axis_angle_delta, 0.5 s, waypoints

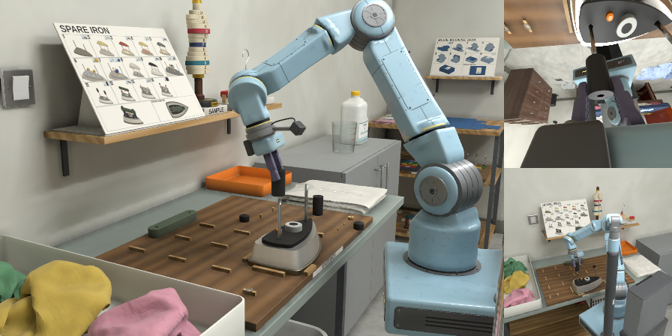R 432 57 239, -35 5 -94, -11 -99 -1, 31. Base. Camera 223 1192 513, 22 -95 -22, -97 -23 0

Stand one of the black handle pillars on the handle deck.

position: -0.4 0.0 -1.0; rotation: -0.16 0.56 0.81 0.4; gripper: 2.5
base: 0.0 0.0 0.0
